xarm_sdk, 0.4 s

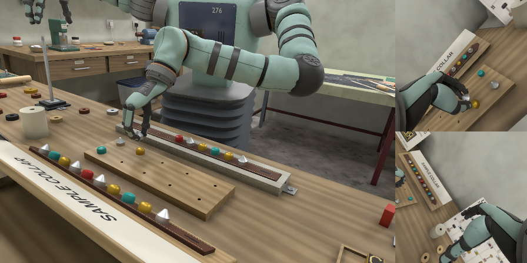R 441 -277 276, 0 0 -100, 100 0 0, 81, tips 13 -10 103, 18 89 104, 3 90 105. L 520 1 64, 1 0 -100, -97 26 -1, 12, tips 13 -26 105, 21 -52 106, 6 -51 105. Camera 981 290 299, -87 -30 -39, -34 94 6
right.set_servo_cartesian([441.0, -277.2, 275.9, -179.9, -0.1, 90.0])
right.set_gripper_position(850)
right.move_thumb(12.6, -10.3, 103.3)
right.move_index(17.8, 89.0, 104.3)
right.move_middle(3.4, 89.6, 105.3)
left.set_servo_cartesian([520.3, 0.7, 64.3, -179.6, 0.1, -104.9])
left.set_gripper_position(132)
left.move_thumb(12.8, -26.2, 104.9)
left.move_index(21.0, -51.7, 105.8)
left.move_middle(5.6, -50.9, 105.3)

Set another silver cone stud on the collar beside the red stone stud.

right.set_servo_cartesian([441.3, -277.1, 275.7, -179.9, 0.0, 90.0])
left.set_servo_cartesian([437.6, 20.7, 60.4, -180.1, 0.1, -104.9])
left.set_gripper_position(2)
left.move_thumb(14.4, -40.3, 100.9)
left.move_index(19.3, -44.8, 103.3)
left.move_middle(5.2, -44.9, 102.6)
